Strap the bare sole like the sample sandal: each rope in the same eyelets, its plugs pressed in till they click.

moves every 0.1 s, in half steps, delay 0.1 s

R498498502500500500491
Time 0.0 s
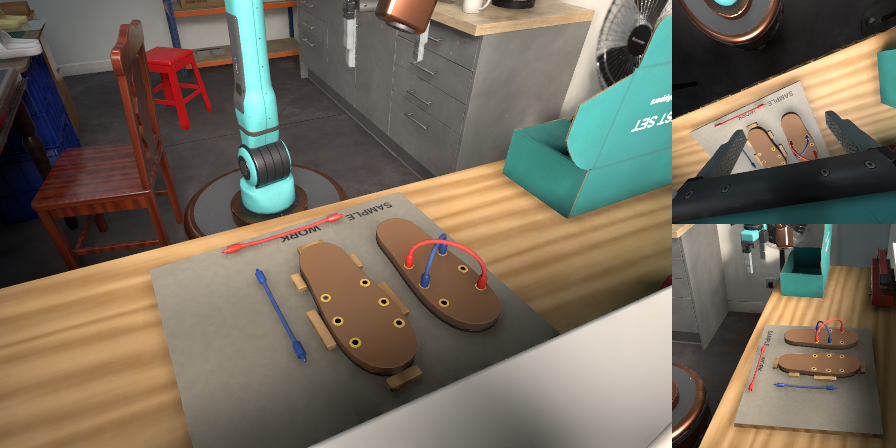C538 R520557432500600500597500526110

R492498487500502500500
R484500463500506500490
R472506435502518500500
R462516411506534501491
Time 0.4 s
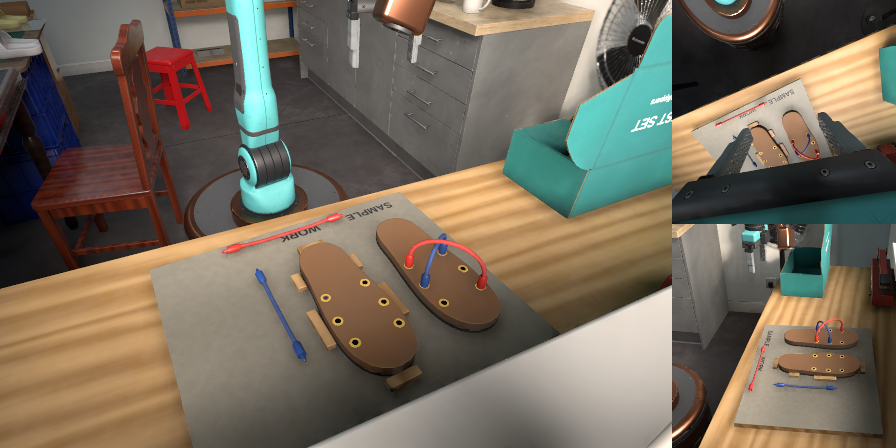C538 R519557427500600500597500523091

R457526400508550501500
R456532398510562500491
R457538402510570500500
R457542404511574498490
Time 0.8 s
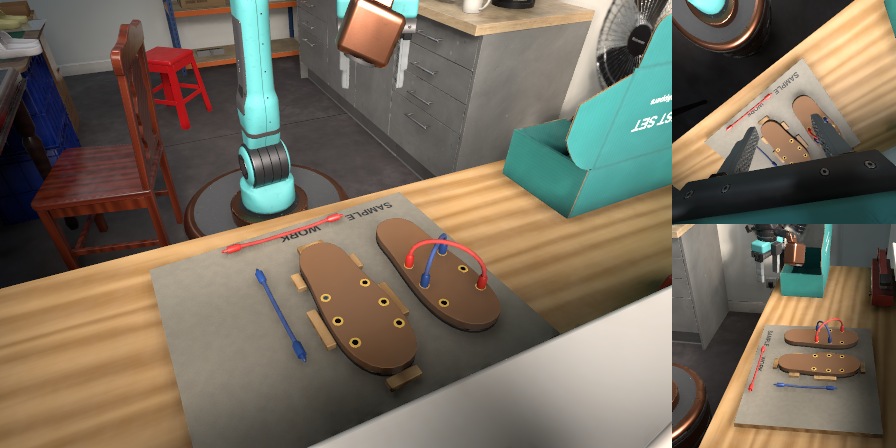C538 R512562411501600506600500492073

R459548404511574498500
R459554402511574498491
R461558403511574496500
R461560403509574495490
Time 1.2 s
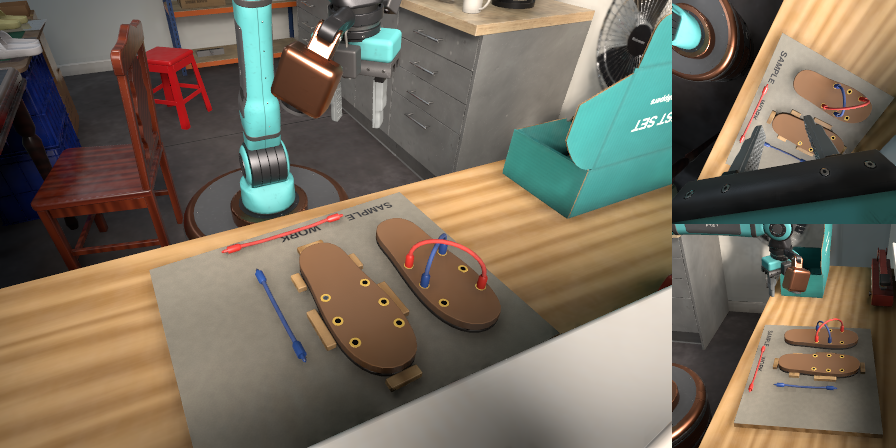C538 R506571395506599511587500452054

R461564405509574493500
R463566405507574493491
R464568407508574491500
R464570409506574491491
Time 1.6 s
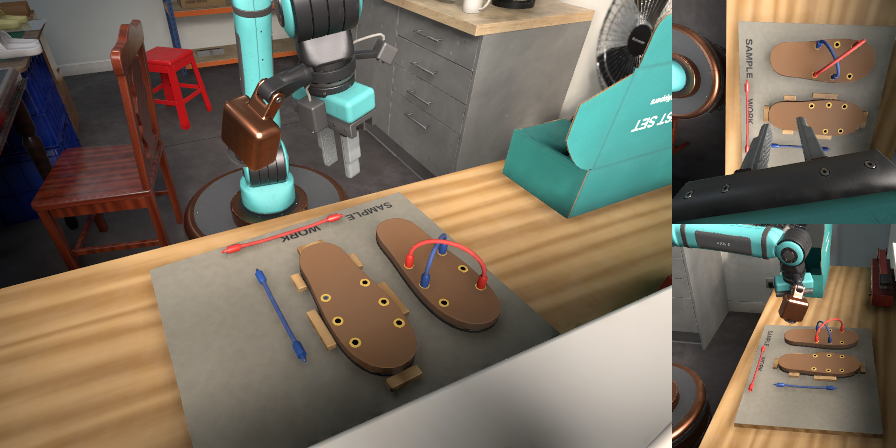C538 R500582379515598512560500420035

R465570413504574488500
R467570416504574488500
R469570418502574488500
R470568422502574490500
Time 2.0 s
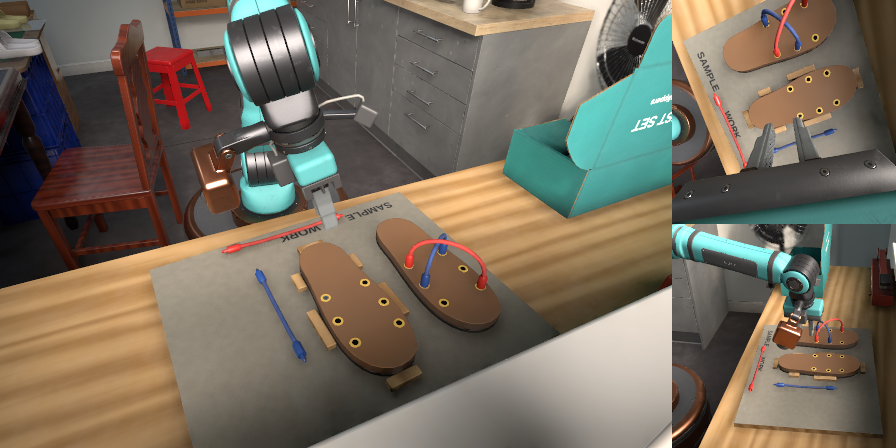C538 R495593364525597506522500402026

R471568427500574490500
R473564431498576489500
R474562435496576487500
R477560440496574489500
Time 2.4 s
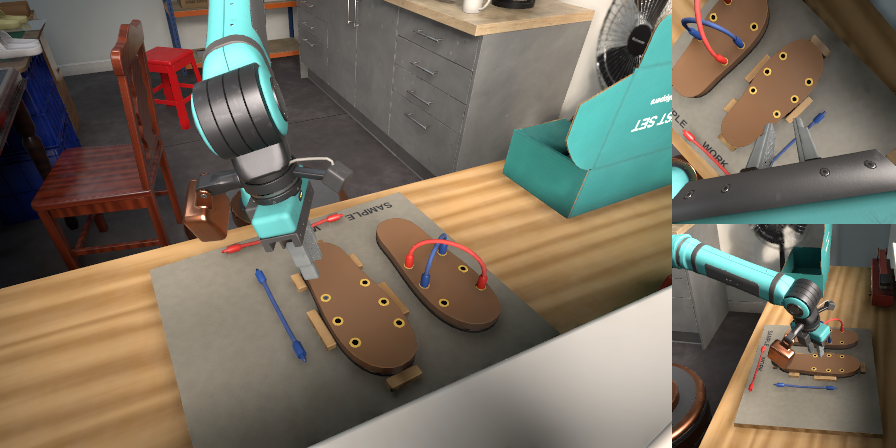C538 R491605352531595494480500402026

R480554446496574489500
R483548453493572491500
R486544461493568491500
R487536469493562493500
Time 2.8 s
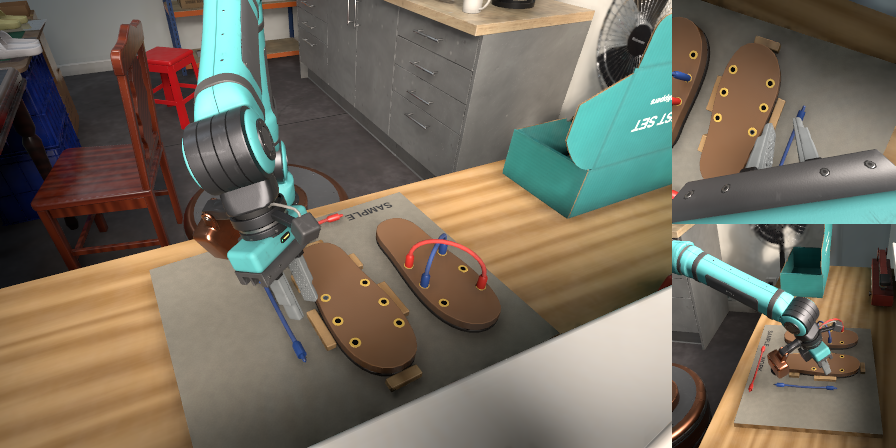C538 R488613344531593480446500416026

R490532476495550495500
R493528481495540495500
R496522487496526497500
hold
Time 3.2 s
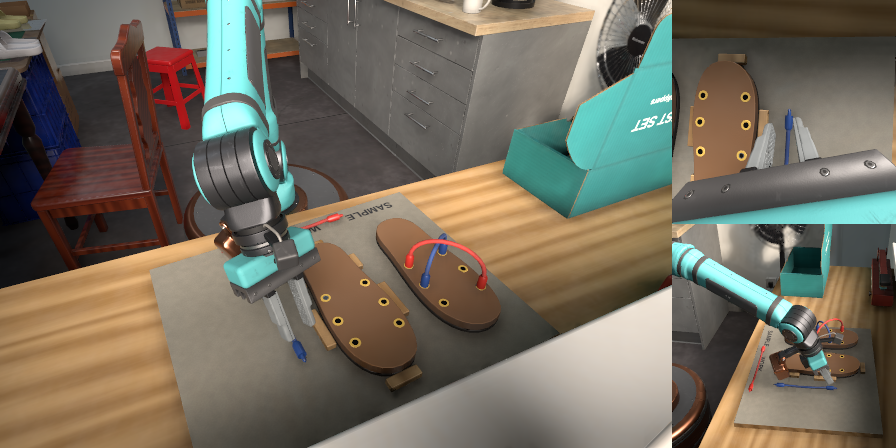C538 R486619340527591469424501436026

hold
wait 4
R499494504
hold
hold
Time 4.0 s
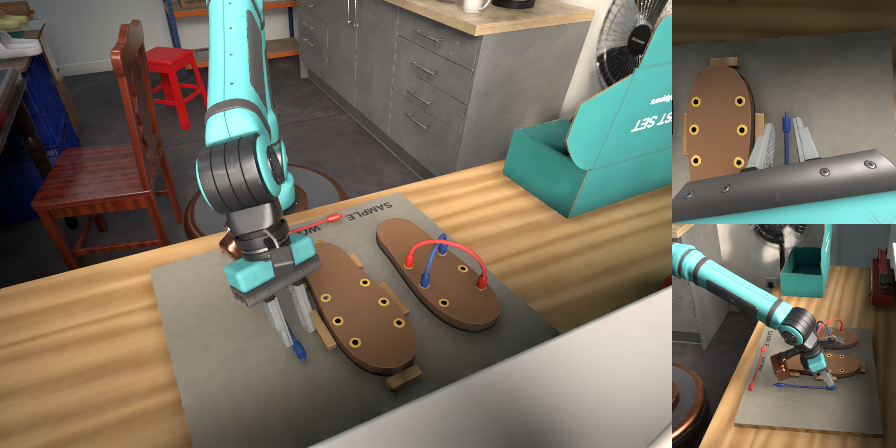C538 R486620340526591468422500437026

hold
R500500502
R500510500500502500500
R500520500
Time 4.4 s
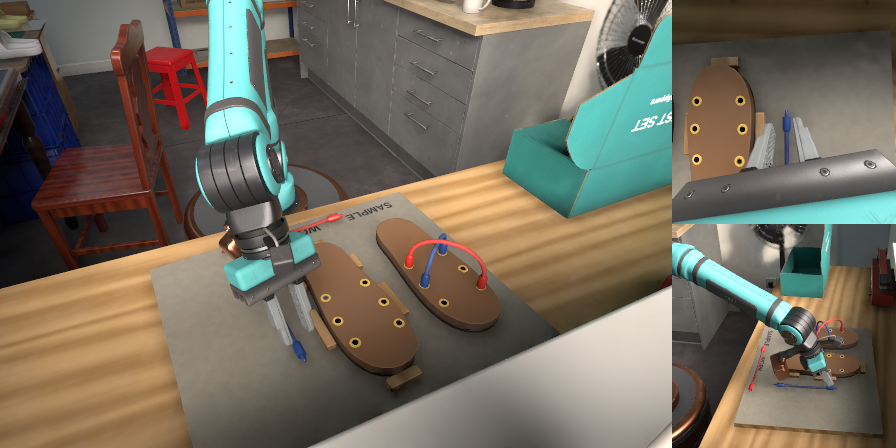C538 R486620340526591468422500437026

R500528500
R500530500
R500526502
R500520502
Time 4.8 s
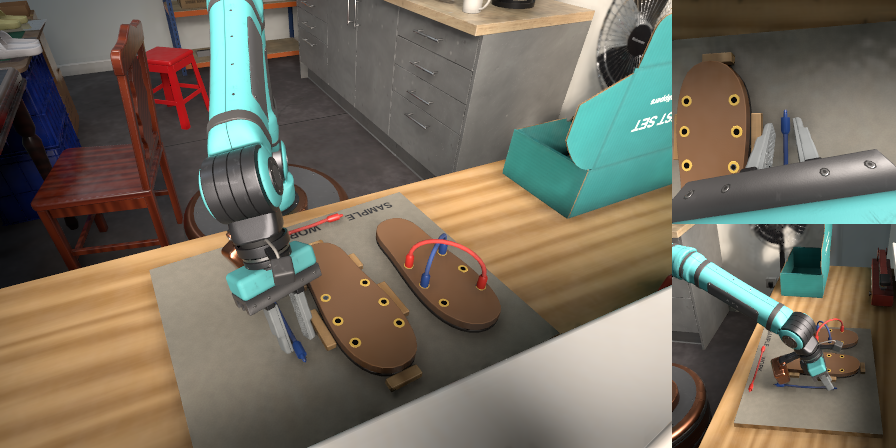C538 R486625339526591468422500438026

R502512502
R502506502500500500474
hold
hold
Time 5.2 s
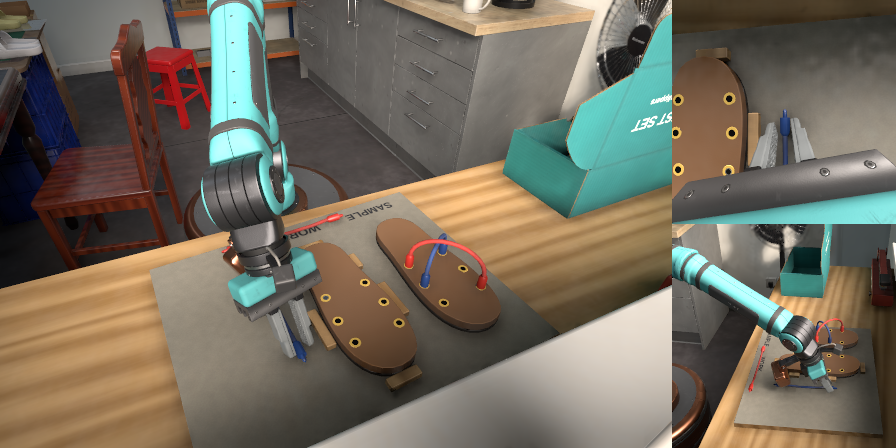C538 R486626339526591468422500438012

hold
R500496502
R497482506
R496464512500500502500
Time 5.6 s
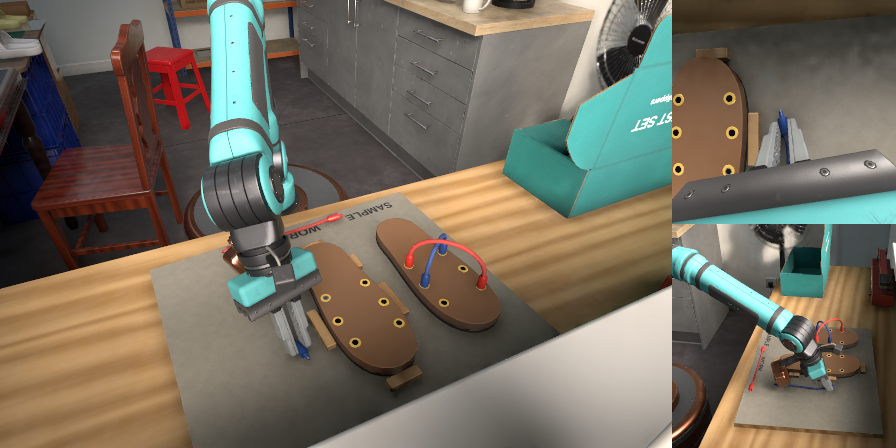C538 R486626340526591468422501438012

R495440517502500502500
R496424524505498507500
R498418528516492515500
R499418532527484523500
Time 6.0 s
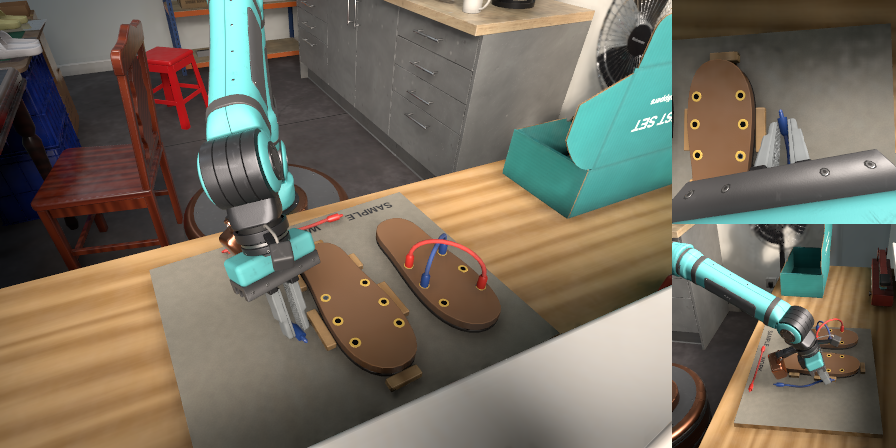C538 R485618342525592469422500437013

R504424537535474532500
R508428540540466539500
R515430547540460543500
R518432552539458547500
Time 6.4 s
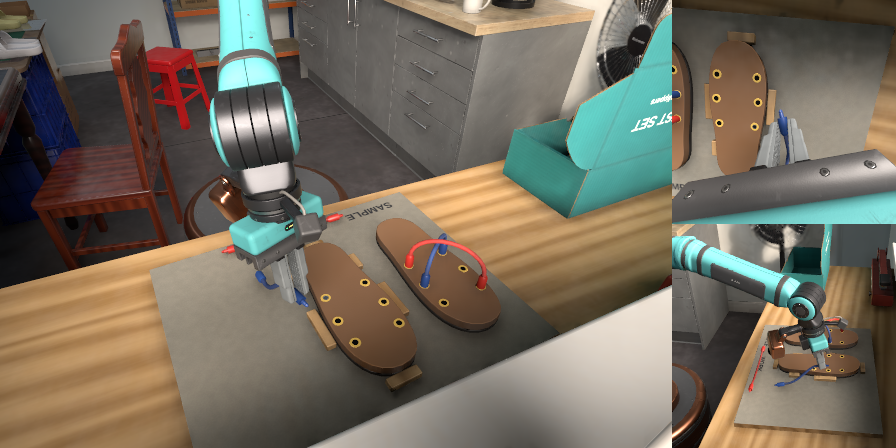C538 R486604349508599492434499425012

R523436560537456548500
R526438565534456552500
R531444570530456553500
R535450572528456555500
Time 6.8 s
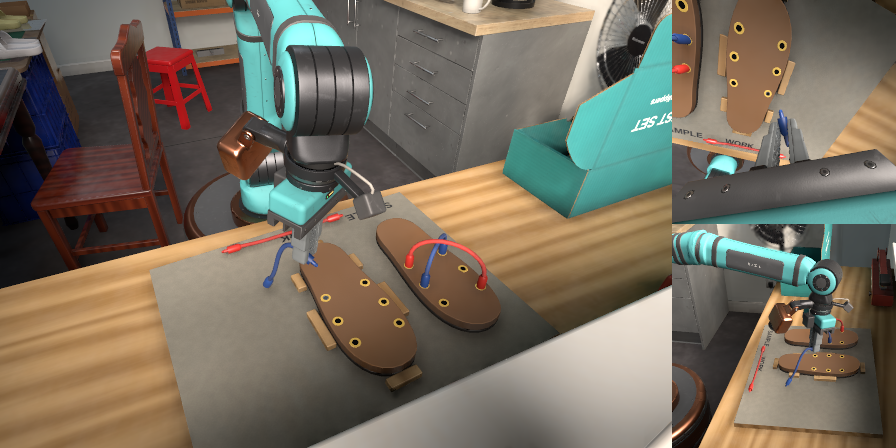C538 R490594358479597510455499411012

R538458577523456556500
R538462577521456558500
R537470573515456557500
R534478566511460555500
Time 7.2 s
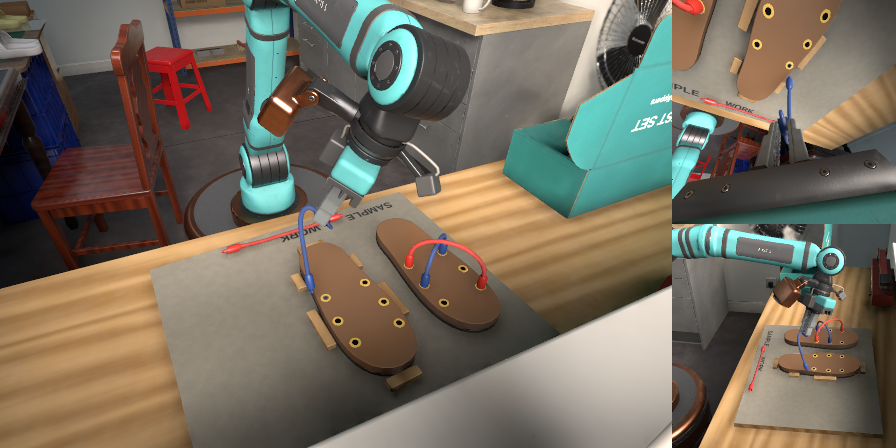C538 R496588370447584511478499402012

R530488555508464550500
R523494548505468545500
R518498537502472539500
R513502532501474533500
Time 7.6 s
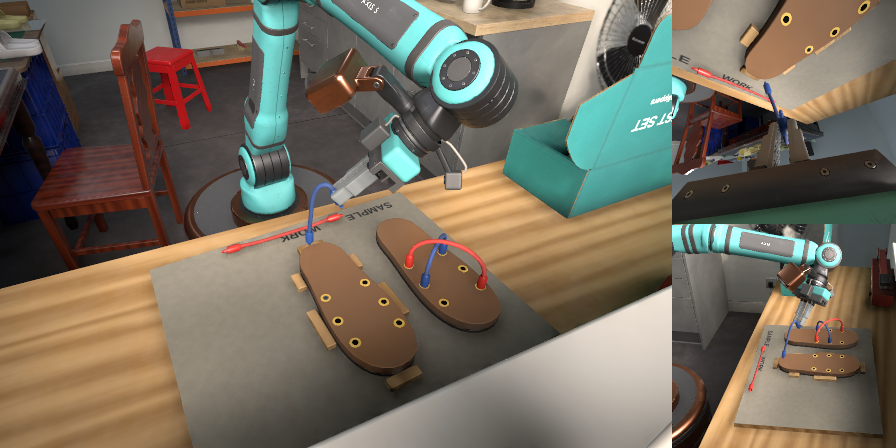C538 R500587379425567501498499400012

R510510524500480524500
R507516517499486518500
R504512511500492510500
R501506506
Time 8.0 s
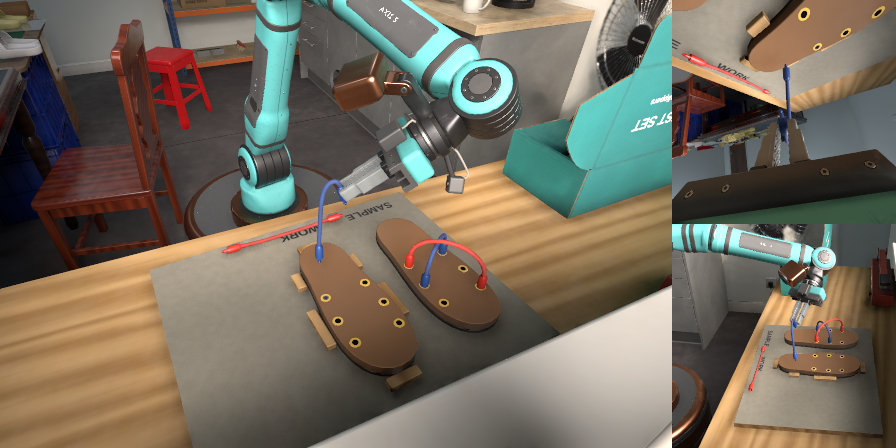C538 R502589382418557494507499400012

hold
hold
hold
hold
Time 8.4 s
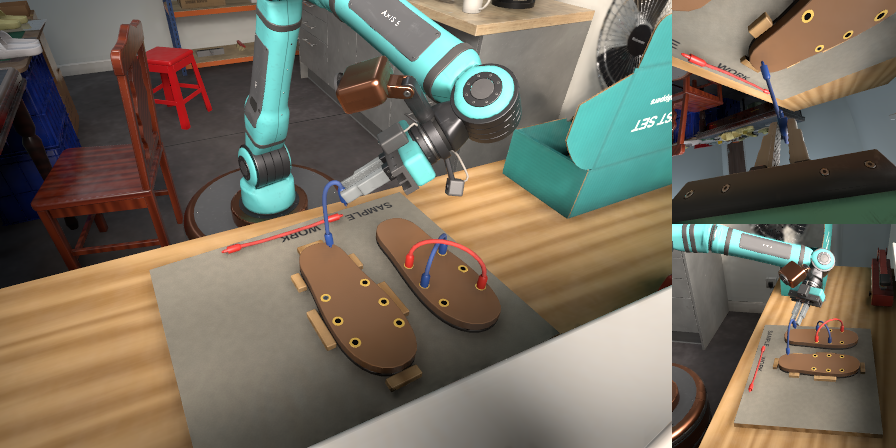C538 R502590382418557493508500400012

hold
R496498501
hold
hold
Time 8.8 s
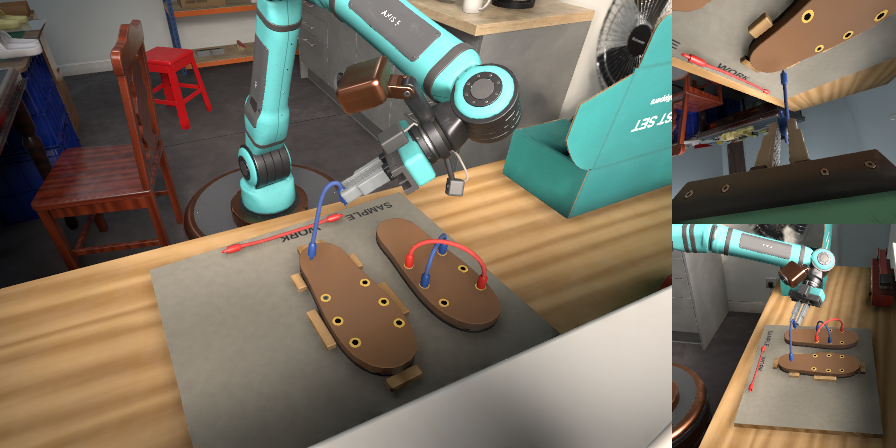C538 R502590382418557493508500400012

hold
hold
hold
hold
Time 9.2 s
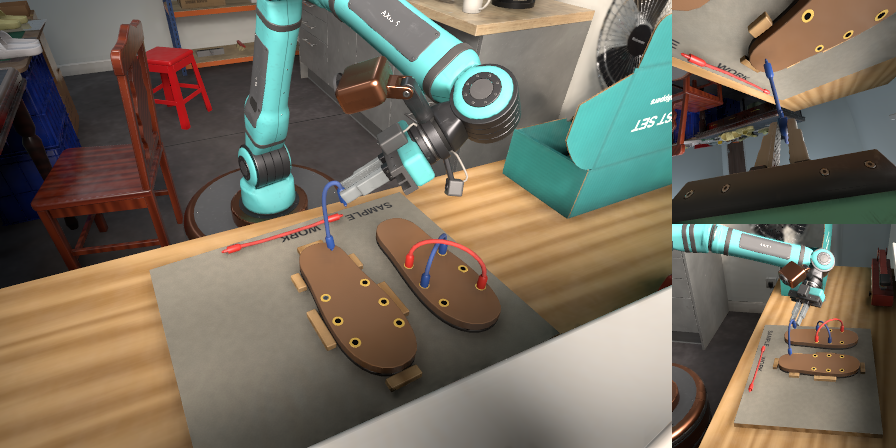C538 R502590382418557493508500400012

hold
hold
hold
hold
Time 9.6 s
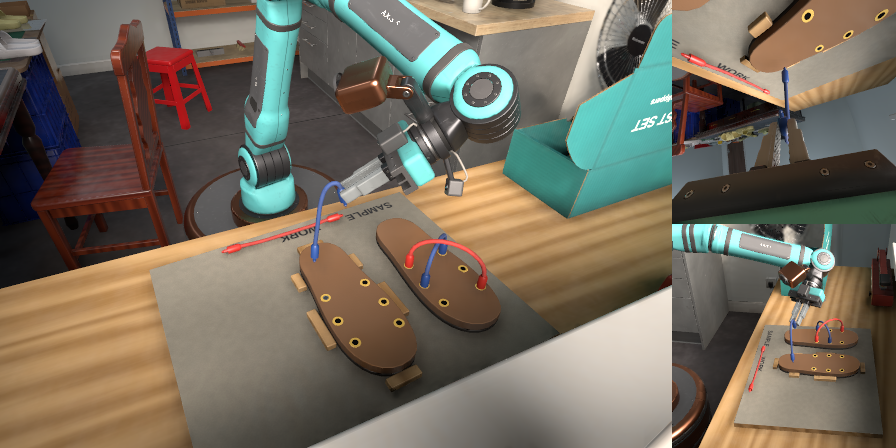C538 R502590382418557493508500400012

hold
hold
hold
hold
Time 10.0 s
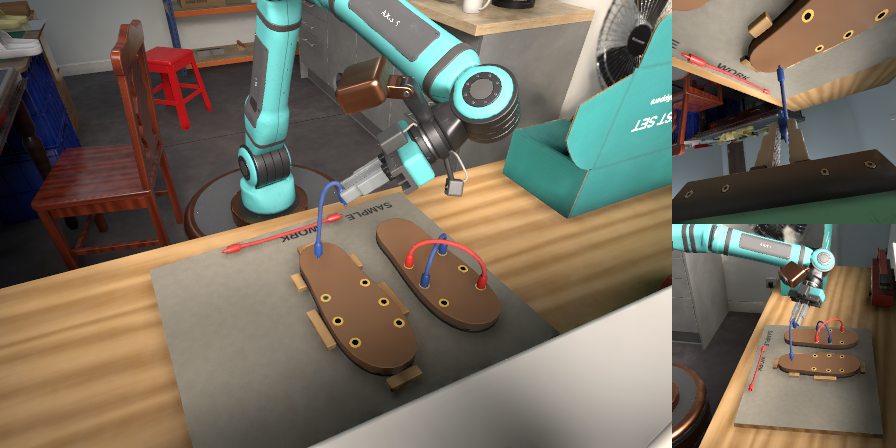C538 R502590382418557493508500400012

hold
hold
hold
hold
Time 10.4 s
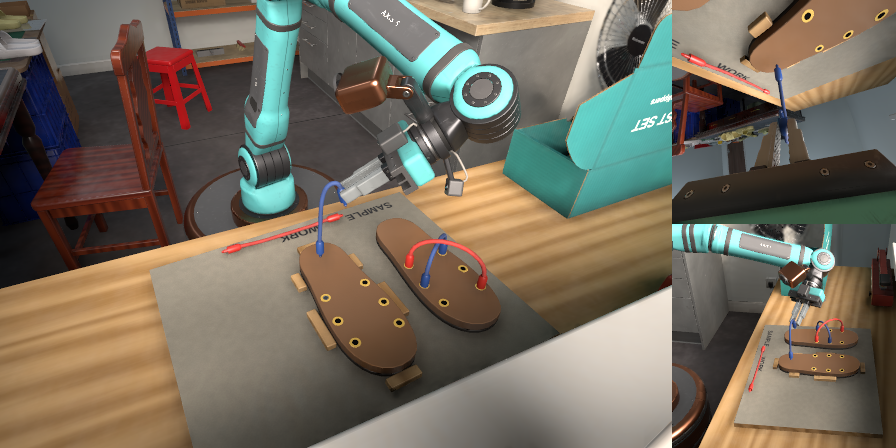C538 R502590382418557493508500400012

hold
hold
hold
hold
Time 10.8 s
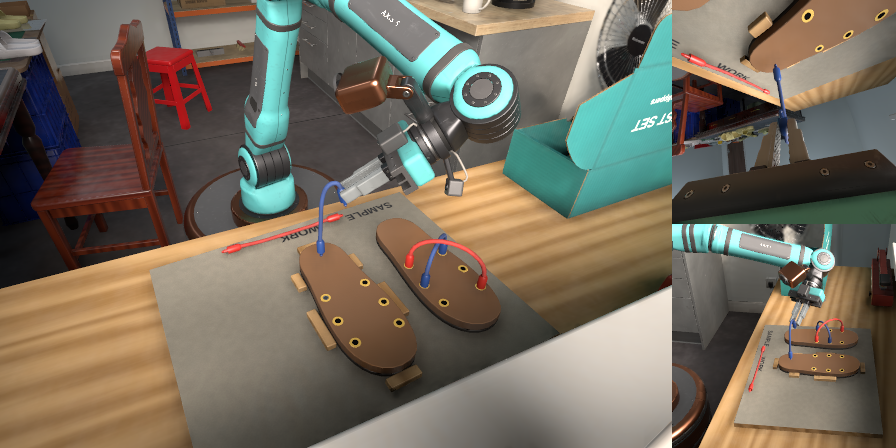C538 R502590382418557493508500400012

R501506492
R505514481500500502500
R506522464499502504500
R504526452499502506500
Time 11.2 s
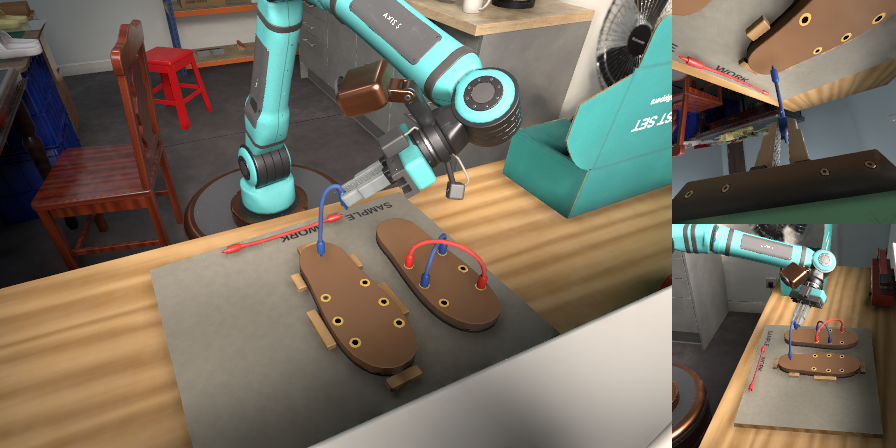C538 R503592379417556493508500400012

R497528441499502506500
R493530432499502506500
R490532425499502508500
R486536423499502508500
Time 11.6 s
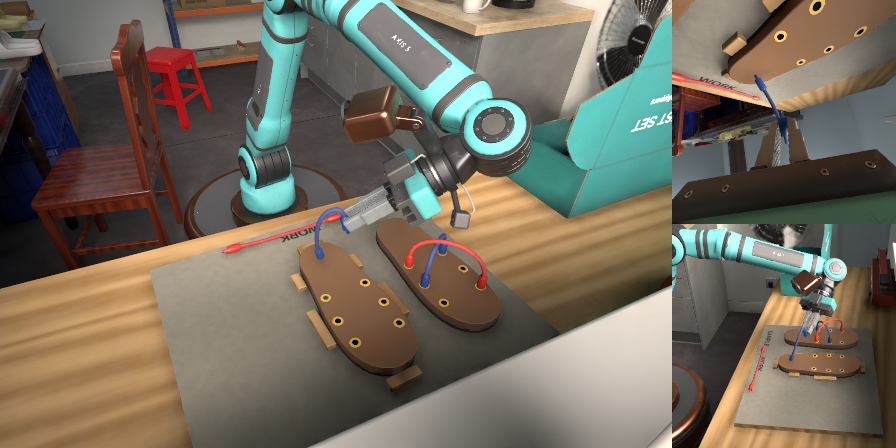C538 R502597369415553495506500400012

R484538422499502508500
R482542424499502508500
R483544430499502506500
R486548439499502506500
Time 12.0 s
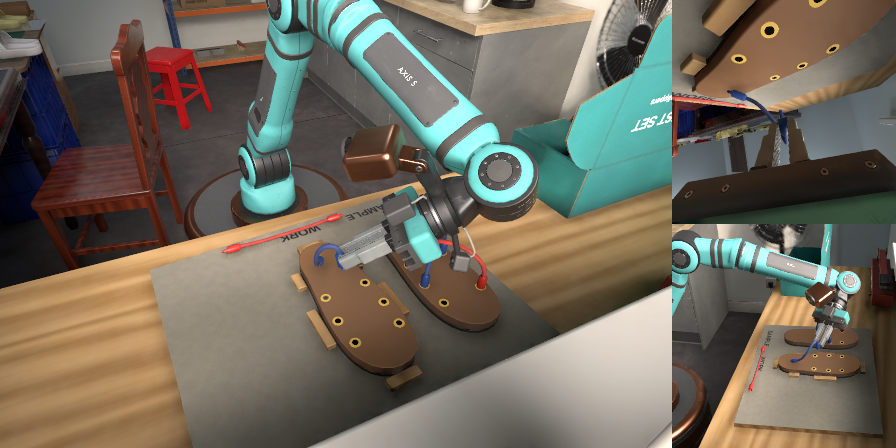C538 R500604356413549496505500400012

R488548451499502506500
R490546464
R494540477499500504500
R496534485
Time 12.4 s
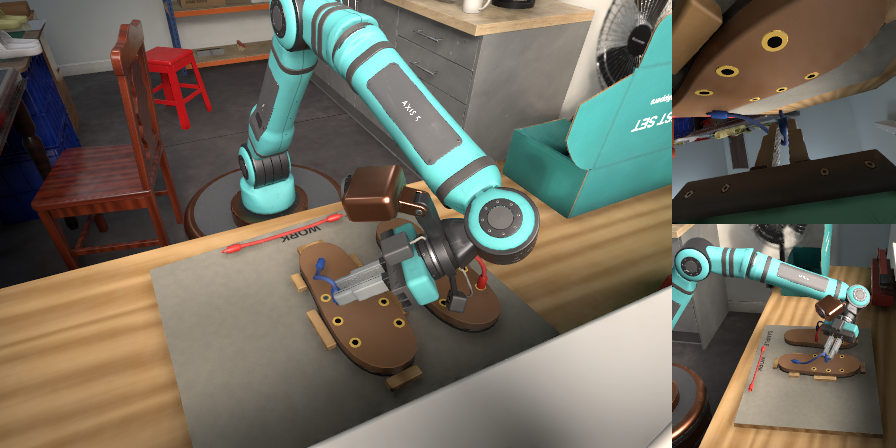C538 R499612349412547496504500400012

R499522494
R498510498
hold
hold
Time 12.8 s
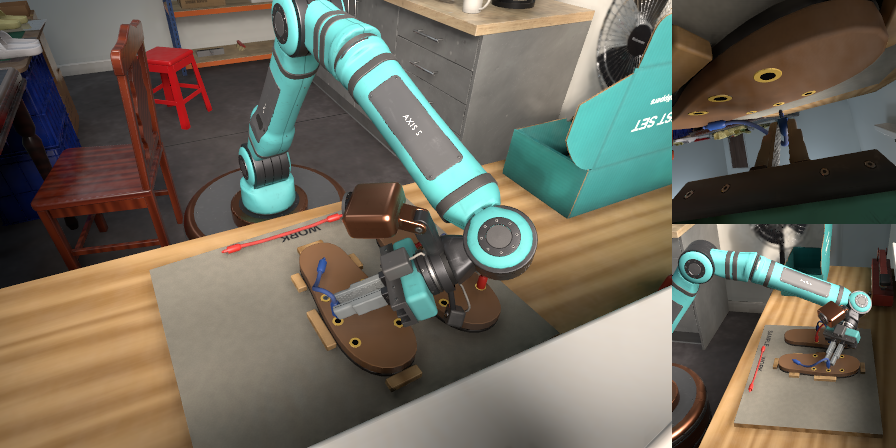C538 R499615348411546496504500400012

hold
hold
hold
hold
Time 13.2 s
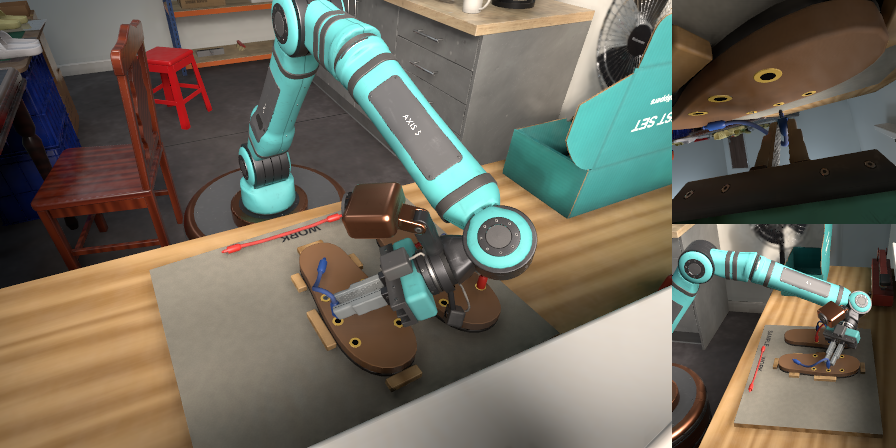C538 R499615348411546496504500400012

hold
hold
R500502502
R500508502
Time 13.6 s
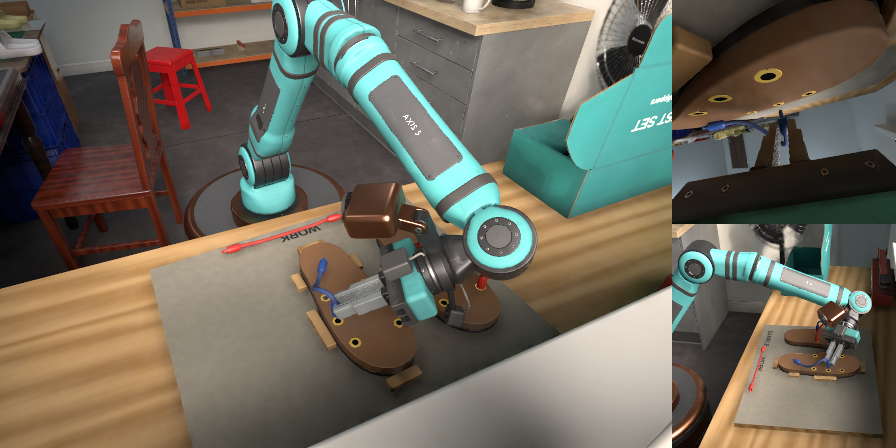C538 R499615348411546496504500400012

R500514502
R500514502
R504510501
R506506501
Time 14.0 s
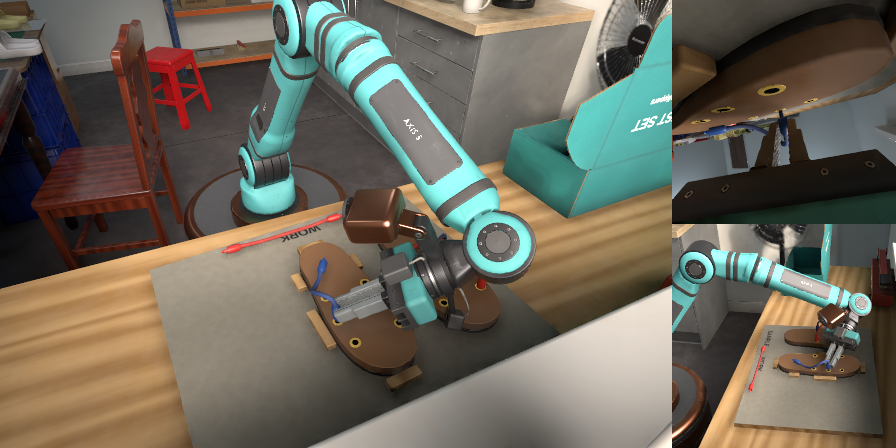C538 R499617348411546496504500400012

R504508501
R502510500
R498512500
R498514502
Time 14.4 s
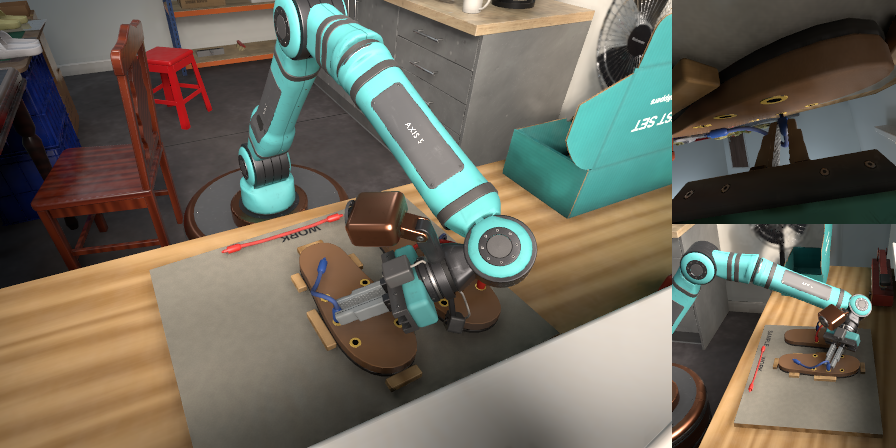C538 R500618348411545496504500400012

R496516501
R496518501
hold
hold
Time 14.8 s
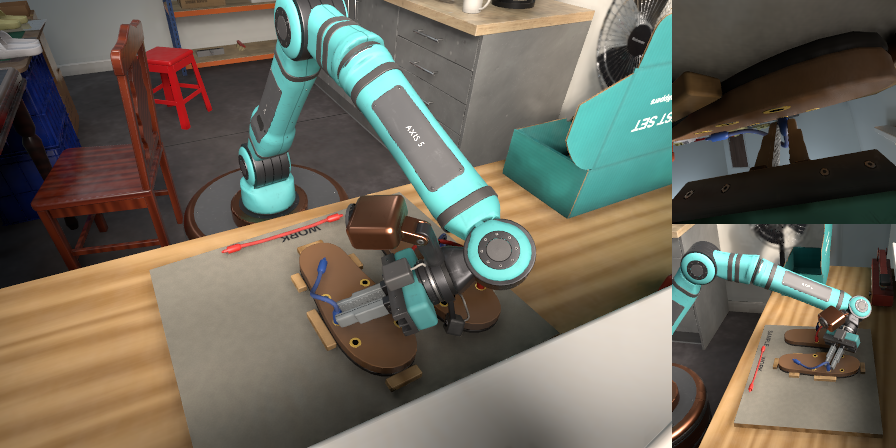C538 R500619348411545496504499400012

R498504500
R500498500
R500494500
R500492500
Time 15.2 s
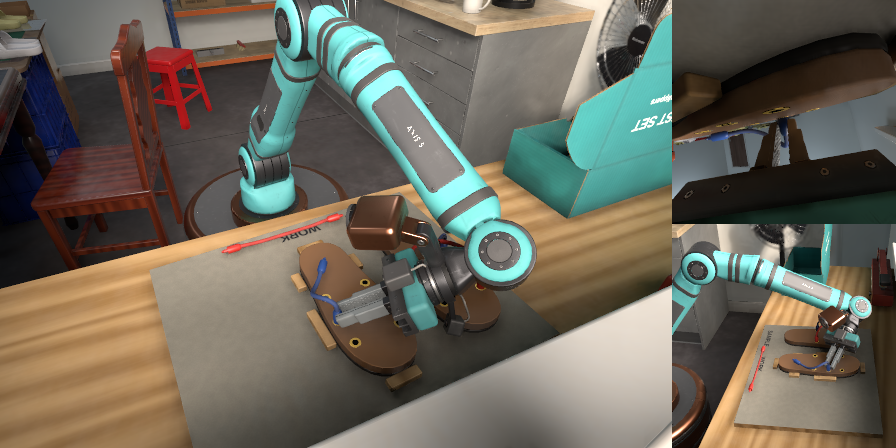C538 R500619348411545497504500400012

hold
hold
hold
hold
